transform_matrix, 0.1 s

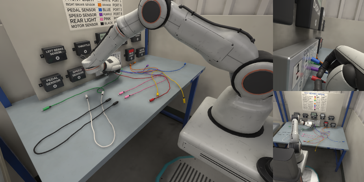R 830 -62 44, 49 -38 -79, -8 -92 39, 0, tips 24 52 155, 26 77 157, 9 64 89, -14 61 79, -31 59 72. Base. Camera 85 503 422, 57 -64 -52, -76 -65 -2
matrix: 0.870 -0.084 0.485 0.830 0.120 -0.919 -0.375 -0.062 0.478 0.385 -0.790 0.044; gripper: 0.000; thumb: 0.024 0.052 0.155; index: 0.026 0.077 0.157; middle: 0.009 0.064 0.089; ring: -0.014 0.061 0.079; little: -0.031 0.059 0.072
base: 0.000 0.000 0.000

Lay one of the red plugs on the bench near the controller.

matrix: 0.872 -0.076 0.484 0.837 0.126 -0.920 -0.371 -0.063 0.474 0.384 -0.792 0.042; thumb: 0.027 0.072 0.144; index: 0.030 0.058 0.145; ring: -0.015 0.062 0.079
